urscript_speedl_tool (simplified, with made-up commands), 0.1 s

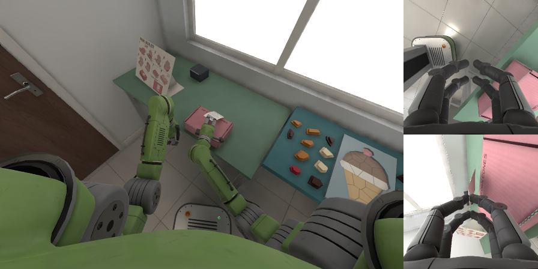R 52 613 471, 25 29 93, -18 95 -25, 0, tips 18 -8 146, 18 4 147, -18 3 146, -18 -5 145. L -146 637 363, 1 100 0, 15 0 99, 6, tips 18 11 146, 18 -11 146, -18 -11 146, -18 11 146. Base. Head 6 58. Camera 1560, 0 85 53, 100 0 0

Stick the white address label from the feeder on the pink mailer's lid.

right: speedl(in_tool([0.004, -0.001, 0.000, 0.00, 0.00, 0.00]), a=5)
right: rq_move(255)
right: set_thumb([0.000, 0.000, 0.000])
right: set_index([0.000, 0.000, 0.000])
right: set_middle([0.000, 0.000, 0.000])
right: set_ring([0.000, 0.000, 0.000])
left: speedl(in_tool([-0.059, 0.217, -0.007, -0.02, -0.09, 0.34]), a=5)
left: rq_move(242)
left: set_thumb([0.000, 0.000, 0.000])
left: set_index([0.000, 0.000, 0.000])
left: set_middle([0.000, 0.000, 0.000])
left: set_ring([0.000, 0.000, 0.000])
set_base([0.000, 0.000, 0.00])
set_head([0.00, 0.00])
